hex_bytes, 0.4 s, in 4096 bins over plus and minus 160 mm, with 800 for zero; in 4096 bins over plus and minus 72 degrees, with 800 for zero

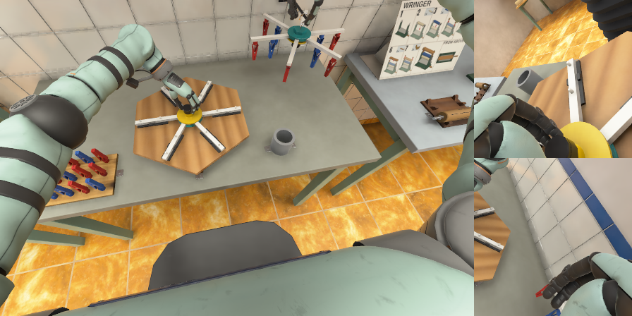R 157 235 511, 0 100 0, -71 0 70, 26, tips 13 20 105, 18 59 105, 3 59 105. L -154 465 432, 0 100 -1, -95 0 30, 25, tips 14 -21 104, 17 -59 105, 3 -59 105. Base. Camera 587, 1 88 48, 100 -2 0

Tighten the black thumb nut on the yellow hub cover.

800800800800800800ADA800800800800800800800800800800800800800800800A2C81786B80E80A7968127F67B780D800800800
